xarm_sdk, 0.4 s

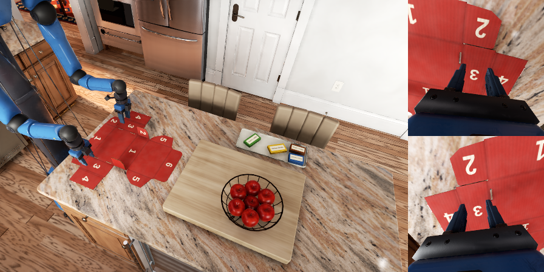R 466 -168 51, 1 10 -99, 0 99 10, 45. L 465 165 50, 1 -11 -99, -1 99 -11, 46. Base. Camera 1285 -668 1123, -23 63 -75, 92 38 4
right.set_servo_cartesian([465.6, -167.6, 51.1, 174.1, 0.3, 179.8])
right.set_gripper_position(407)
left.set_servo_cartesian([465.4, 164.9, 50.3, -173.9, 0.3, -179.7])
left.set_gripper_position(414)
base.move(0.0, 0.0, 0.0)

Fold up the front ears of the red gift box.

right.set_servo_cartesian([398.7, -184.1, 39.7, 175.1, 0.0, 179.8])
left.set_servo_cartesian([397.7, 181.1, 39.0, -174.6, 0.0, -179.7])
base.move(0.2, 0.0, 0.0)
